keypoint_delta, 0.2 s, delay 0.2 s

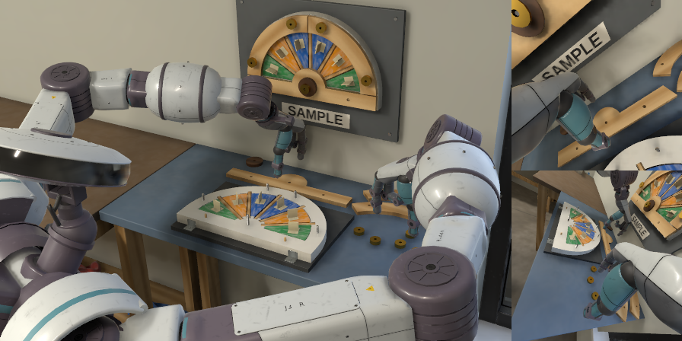R 263 804 1241, 0 100 1, -56 -1 83, 60, tips 21 3 154, 21 113 155, 9 54 93. L 50 840 1584, 0 100 1, -57 0 -82, 60, tips 21 -3 154, 21 -113 155, 9 -54 93. Camera 1755, -2 48 88, 100 5 0

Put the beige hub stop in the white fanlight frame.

R500500500t500500500i500500500m500500500 L501533507505499499493500497t500500500i500500500m500500499
